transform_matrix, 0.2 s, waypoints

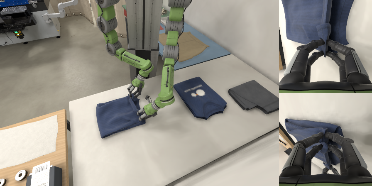R 331 -62 49, 39 -41 -83, -26 81 -52, 1, tips 18 -11 145, 18 6 144, -18 7 144, -18 -11 146. L 509 21 49, 7 -55 -83, -47 72 -52, 2, tips 18 9 144, 18 -8 145, -18 -10 145, -18 8 144. Base. Camera 920 46 817, -63 -5 -78, -7 100 -1
right matrix: -0.883 -0.263 0.388 0.331 -0.421 0.811 -0.408 -0.062 -0.207 -0.523 -0.827 0.049; gripper: 0.001; thumb: 0.018 -0.011 0.145; index: 0.018 0.006 0.144; middle: -0.018 0.007 0.144; ring: -0.018 -0.011 0.146
left matrix: -0.882 -0.466 0.066 0.509 -0.421 0.719 -0.553 0.021 0.211 -0.515 -0.831 0.049; gripper: 0.002; thumb: 0.018 0.009 0.144; index: 0.018 -0.008 0.145; middle: -0.018 -0.010 0.145; ring: -0.018 0.008 0.144
base: 0.000 0.000 0.000

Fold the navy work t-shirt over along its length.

right matrix: -0.883 -0.263 0.388 0.331 -0.421 0.810 -0.408 -0.061 -0.207 -0.524 -0.826 0.050; gripper: 0.018; thumb: 0.018 -0.018 0.146; index: 0.018 0.019 0.147; middle: -0.018 0.019 0.147; ring: -0.018 -0.018 0.147
left matrix: -0.882 -0.467 0.066 0.509 -0.422 0.718 -0.553 0.021 0.211 -0.516 -0.830 0.051; gripper: 0.018; thumb: 0.018 0.018 0.147; index: 0.018 -0.018 0.147; middle: -0.018 -0.018 0.147; ring: -0.018 0.019 0.147
